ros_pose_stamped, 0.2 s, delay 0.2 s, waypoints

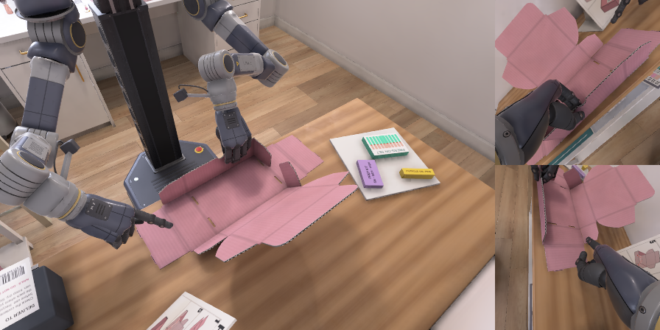R 572 -285 63, -6 -7 -100, 59 80 -10, 0, tips 30 83 88, 27 145 95, 6 40 64, -9 37 59, -21 38 54. L 511 22 51, -2 -3 -100, -98 20 1, 0, tips 16 -39 123, 20 -52 125, 5 -49 125, -12 -45 121, -27 -49 109. Base. Camera 948 -236 639, -51 38 -77, 57 82 2
right_pose: {position: {x: 0.5724, y: -0.2853, z: 0.0633}, orientation: {x: -0.312, y: -0.949, z: 0.044, w: 0.020}}
right_gripper: {position: 0.0000}
right_thumb: {thumb_x: 0.0301, thumb_y: 0.0834, thumb_z: 0.0879}
right_index: {index_x: 0.0272, index_y: 0.1452, index_z: 0.0952}
right_middle: {middle_x: 0.0055, middle_y: 0.0400, middle_z: 0.0641}
right_ring: {ring_x: -0.0094, ring_y: 0.0374, ring_z: 0.0585}
right_little: {little_x: -0.0207, little_y: 0.0376, little_z: 0.0542}
left_pose: {position: {x: 0.5108, y: 0.0223, z: 0.0510}, orientation: {x: 0.634, y: -0.773, z: 0.005, w: 0.014}}
left_gripper: {position: 0.0000}
left_thumb: {thumb_x: 0.0158, thumb_y: -0.0390, thumb_z: 0.1233}
left_index: {index_x: 0.0204, index_y: -0.0520, index_z: 0.1248}
left_middle: {middle_x: 0.0050, middle_y: -0.0487, middle_z: 0.1247}
left_ring: {ring_x: -0.0123, ring_y: -0.0454, ring_z: 0.1208}
left_little: {little_x: -0.0275, little_y: -0.0488, little_z: 0.1094}
base: {forward: 0.0000, left: 0.0000, turn_left: 0.000}

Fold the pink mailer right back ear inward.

right_pose: {position: {x: 0.6546, y: -0.2821, z: 0.0343}, orientation: {x: -0.268, y: -0.961, z: 0.063, w: 0.019}}
right_thumb: {thumb_x: 0.0301, thumb_y: 0.0835, thumb_z: 0.0879}
right_index: {index_x: 0.0266, index_y: 0.1453, index_z: 0.0944}
right_middle: {middle_x: 0.0055, middle_y: 0.0395, middle_z: 0.0645}
right_ring: {ring_x: -0.0094, ring_y: 0.0367, ring_z: 0.0591}
right_little: {little_x: -0.0204, little_y: 0.0377, little_z: 0.0540}
left_pose: {position: {x: 0.5093, y: 0.0213, z: 0.0443}, orientation: {x: 0.633, y: -0.774, z: 0.004, w: 0.013}}
left_thumb: {thumb_x: 0.0185, thumb_y: -0.0720, thumb_z: 0.1055}
left_index: {index_x: 0.0191, index_y: -0.0328, index_z: 0.1159}
left_middle: {middle_x: 0.0050, middle_y: -0.0373, middle_z: 0.1180}
left_ring: {ring_x: -0.0112, ring_y: -0.0426, ring_z: 0.1192}
left_little: {little_x: -0.0274, little_y: -0.0488, little_z: 0.1094}
base: {forward: 0.0001, left: 0.0002, turn_left: 0.000}
